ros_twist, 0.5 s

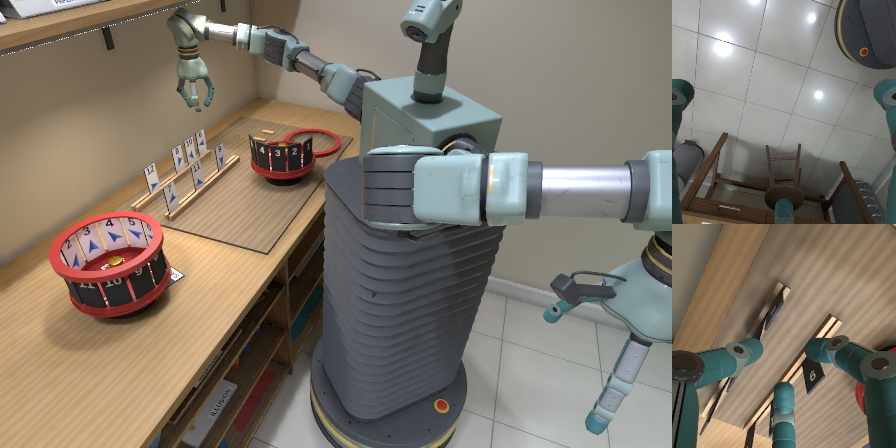R 401 -679 209, -1 1 -100, -73 68 1, 39, tips 0 -28 146, 24 14 146, -23 13 146. L 165 587 340, 0 0 -100, 0 -100 0, 142, tips 0 82 147, 71 -41 147, -71 -41 147. Base. Camera 587 713 759, -36 -71 -61, -90 43 3

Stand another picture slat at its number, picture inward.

right_twist: {linear: {x: -0.001, y: -0.004, z: -0.163}, angular: {x: 0.00, y: 0.00, z: -0.01}}
right_gripper: {position: 0.039}
right_thumb: {thumb_x: 0.000, thumb_y: 0.000, thumb_z: 0.000}
right_index: {index_x: 0.000, index_y: 0.000, index_z: 0.000}
right_middle: {middle_x: 0.000, middle_y: 0.000, middle_z: 0.000}
left_twist: {linear: {x: 0.000, y: -0.001, z: 0.000}, angular: {x: 0.00, y: 0.00, z: 0.00}}
left_gripper: {position: 0.142}
left_thumb: {thumb_x: 0.000, thumb_y: 0.000, thumb_z: 0.000}
left_index: {index_x: 0.000, index_y: 0.000, index_z: 0.000}
left_middle: {middle_x: 0.000, middle_y: 0.000, middle_z: 0.000}
cmd_vel: {linear: {x: 0.000, y: 0.000}, angular: {z: 0.000}}
